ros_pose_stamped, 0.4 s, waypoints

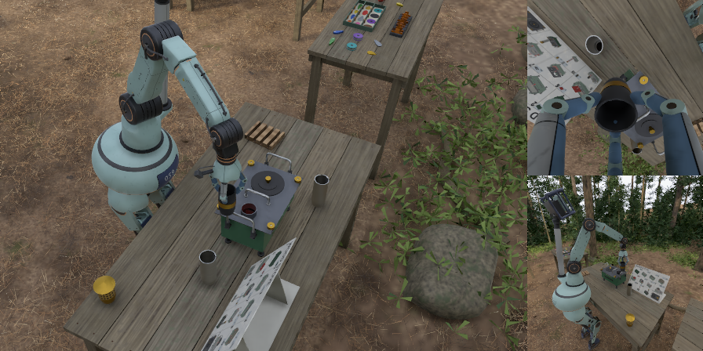R 424 -187 352, 0 -1 -100, -30 95 -1, 49, tips 0 -30 145, 28 17 146, -30 18 146. Base. Camera 953 -1168 1575, -27 65 -71, 90 42 5
pose: {position: {x: 0.4244, y: -0.1869, z: 0.3518}, orientation: {x: 0.153, y: -0.988, z: 0.006, w: 0.000}}
gripper: {position: 0.0492}
thumb: {thumb_x: 0.0000, thumb_y: -0.0303, thumb_z: 0.1454}
index: {index_x: 0.0280, index_y: 0.0166, index_z: 0.1458}
middle: {middle_x: -0.0301, middle_y: 0.0175, middle_z: 0.1462}
base: {forward: 0.0000, left: 0.0000, turn_left: 0.000}

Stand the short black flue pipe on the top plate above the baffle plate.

pose: {position: {x: 0.4554, y: -0.0976, z: 0.3731}, orientation: {x: 0.395, y: -0.919, z: 0.001, w: 0.004}}
gripper: {position: 0.0346}
thumb: {thumb_x: 0.0000, thumb_y: -0.0021, thumb_z: 0.1318}
index: {index_x: -0.0080, index_y: -0.0046, index_z: 0.1238}
middle: {middle_x: 0.0089, middle_y: -0.0035, middle_z: 0.1231}
base: {forward: -0.0002, left: 0.0000, turn_left: 0.000}
